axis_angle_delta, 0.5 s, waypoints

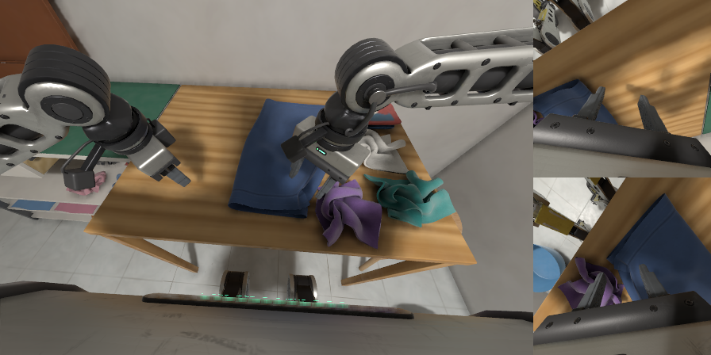R 320 -70 115, -3 14 -99, 64 77 9, 59. L 332 213 117, 21 -4 -98, 64 76 11, 59. Base. Head 3 55. Camera 112 4 422, 57 3 -82, 5 -100 0

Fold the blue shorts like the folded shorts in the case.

right position: -0.4 0.1 -1.5; rotation: 0.16 0.19 -0.97 18.8; gripper: 6.2
left position: -0.6 -4.2 -1.8; rotation: 0.10 0.10 -0.99 18.3; gripper: 6.3
base: 0.0 0.0 0.0
head: 0.1 0.0
